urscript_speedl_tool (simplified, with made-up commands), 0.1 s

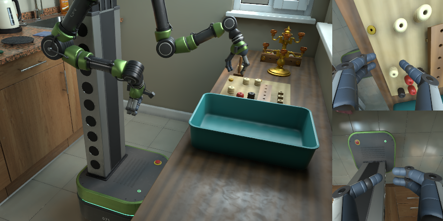R -126 634 1190, -12 99 3, -29 -1 -96, 19, tips 0 -19 130, 12 18 131, -12 17 130. L 383 512 1463, 0 100 1, 74 0 -67, 51, tips 0 35 146, 12 -34 147, -12 -34 147. Base. Camera 1376, 1 46 89, 100 -3 0

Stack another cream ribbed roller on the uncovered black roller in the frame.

right: speedl(in_tool([0.000, 0.000, 0.000, 0.00, 0.00, 0.00]), a=5)
right: rq_move(216)
right: set_thumb([0.000, 0.000, 0.000])
right: set_index([0.000, 0.000, 0.000])
right: set_middle([0.000, 0.000, 0.000])
left: speedl(in_tool([-0.178, 0.081, 0.045, 0.01, -0.01, 0.30]), a=5)
left: rq_move(150)
left: set_thumb([0.000, 0.000, 0.000])
left: set_index([0.000, 0.000, 0.000])
left: set_middle([0.000, 0.000, 0.000])
set_base([0.000, 0.000, 0.00])
